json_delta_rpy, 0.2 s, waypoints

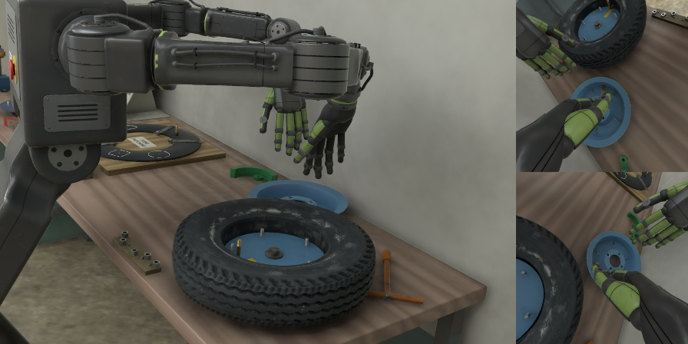R 513 -150 176, 4 -43 -90, 2 90 -43, 19, tips 65 91 85, 31 126 113, 5 124 125, -19 115 119, -45 108 99. L 512 128 184, -1 42 -91, 2 91 42, 24, tips 63 -92 85, 31 -126 114, 6 -136 118, -20 -121 117, -45 -108 99. Base. Camera -151 -1181 607, 41 84 -34, 91 -41 7

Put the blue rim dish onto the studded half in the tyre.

{"right": {"position": {"x": 28.5, "y": 18.5, "z": 0.6}, "rotation": {"roll": -5.7, "pitch": 1.2, "yaw": 4.9}, "grip": 0.32, "thumb": {"thumb_x": 4.2, "thumb_y": -2.6, "thumb_z": 1.6}, "index": {"index_x": 1.2, "index_y": 5.5, "index_z": -5.4}, "middle": {"middle_x": 0.0, "middle_y": 15.7, "middle_z": -9.2}, "ring": {"ring_x": -1.9, "ring_y": 15.8, "ring_z": -8.7}, "little": {"little_x": -1.0, "little_y": 2.9, "little_z": -3.6}}, "left": {"position": {"x": 2.1, "y": 23.9, "z": 0.5}, "rotation": {"roll": 6.0, "pitch": 0.0, "yaw": 5.5}, "grip": 0.18, "thumb": {"thumb_x": -3.0, "thumb_y": -2.0, "thumb_z": -1.0}, "index": {"index_x": 0.2, "index_y": -2.4, "index_z": -3.1}, "middle": {"middle_x": 0.0, "middle_y": 10.0, "middle_z": 5.0}, "ring": {"ring_x": 1.0, "ring_y": 9.0, "ring_z": 4.0}, "little": {"little_x": -0.4, "little_y": -2.2, "little_z": -2.5}}, "base": {"forward": 0.0, "left": 0.1, "turn_left": 0.0}}
